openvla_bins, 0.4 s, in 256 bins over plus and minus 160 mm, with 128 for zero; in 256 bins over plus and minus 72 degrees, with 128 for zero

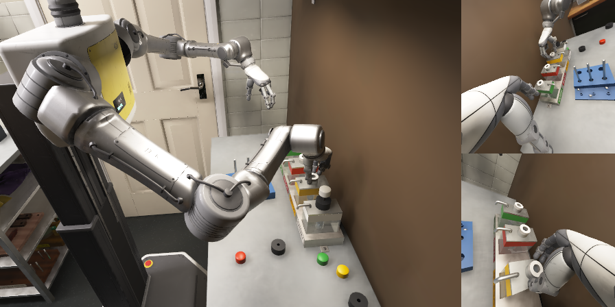R 272 72 948, 7 82 57, 62 -48 62, 42, tips 14 21 134, 26 79 135, 7 80 136, -11 43 71. L 116 -218 1208, 7 82 57, -73 -35 59, 104, tips 9 9 133, 26 -111 135, 7 -110 136, -11 -44 87. Base. Camera 1615, -7 -82 -57

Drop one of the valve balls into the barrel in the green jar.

128 126 126 128 128 128 104 128 128 128 128 128 128 128 128 128 128 128 128 128 129 128 128 128 128 255 128 128 128 128 127 128 128 128 128 128 127 124 128 128 128
